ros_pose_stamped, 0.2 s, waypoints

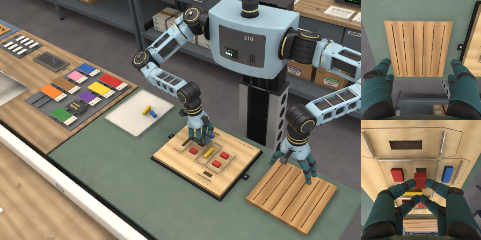R 380 -16 60, 2 25 -97, -100 8 0, 15, tips 19 -16 129, 19 15 130, -19 3 129, -19 -7 129. L 414 356 152, 0 -1 -100, -8 -100 1, 112, tips 18 66 131, 19 -66 131, -19 -66 131, -19 66 131. Base. Camera 1202 594 1124, -55 -48 -68, -58 81 -10
right_pose: {position: {x: 0.3804, y: -0.0164, z: 0.0601}, orientation: {x: -0.673, y: 0.729, z: 0.087, w: 0.093}}
right_gripper: {position: 0.0153}
right_thumb: {thumb_x: 0.0185, thumb_y: -0.0163, thumb_z: 0.1295}
right_index: {index_x: 0.0186, index_y: 0.0152, index_z: 0.1303}
right_middle: {middle_x: -0.0186, middle_y: 0.0028, middle_z: 0.1293}
right_ring: {ring_x: -0.0186, ring_y: -0.0069, ring_z: 0.1293}
left_pose: {position: {x: 0.4141, y: 0.3564, z: 0.1516}, orientation: {x: 0.999, y: -0.040, z: -0.002, w: 0.003}}
left_gripper: {position: 0.1117}
left_thumb: {thumb_x: 0.0182, thumb_y: 0.0658, thumb_z: 0.1312}
left_index: {index_x: 0.0186, index_y: -0.0661, index_z: 0.1309}
left_middle: {middle_x: -0.0186, middle_y: -0.0661, middle_z: 0.1312}
left_ring: {ring_x: -0.0186, ring_y: 0.0662, ring_z: 0.1309}
base: {forward: 0.0000, left: 0.0000, turn_left: 0.000}

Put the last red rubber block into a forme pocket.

right_pose: {position: {x: 0.3785, y: -0.0208, z: 0.0517}, orientation: {x: -0.671, y: 0.728, z: 0.102, w: 0.101}}
right_gripper: {position: 0.0007}
right_thumb: {thumb_x: 0.0185, thumb_y: 0.0044, thumb_z: 0.1196}
right_index: {index_x: 0.0186, index_y: -0.0187, index_z: 0.1094}
right_middle: {middle_x: -0.0186, middle_y: -0.0265, middle_z: 0.1076}
right_ring: {ring_x: -0.0186, ring_y: 0.0227, ring_z: 0.1092}
left_pose: {position: {x: 0.4141, y: 0.3566, z: 0.1515}, orientation: {x: 0.999, y: -0.040, z: -0.002, w: 0.003}}
left_index: {index_x: 0.0186, index_y: -0.0664, index_z: 0.1307}
left_middle: {middle_x: -0.0186, middle_y: -0.0652, middle_z: 0.1315}
left_ring: {ring_x: -0.0186, ring_y: 0.0654, ring_z: 0.1313}
